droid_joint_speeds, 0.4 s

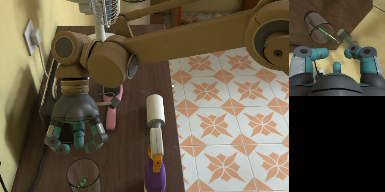R joints -19 58 118 38 107 -116, 594 328 979, -47 46 -76, -60 46 65, 41, tips 0 -32 110, 26 15 109, -26 15 109. Torso joints 115. Camera 187 542 1577, 49 -51 -71, -73 -69 0

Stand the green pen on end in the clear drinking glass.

[0.08, -0.07, -0.35, -0.02, 0.05, -0.07, 0.53, 0.000, -0.013, 0.012, 0.012, 0.007, 0.012, -0.012, 0.008, 0.012, 0.000]
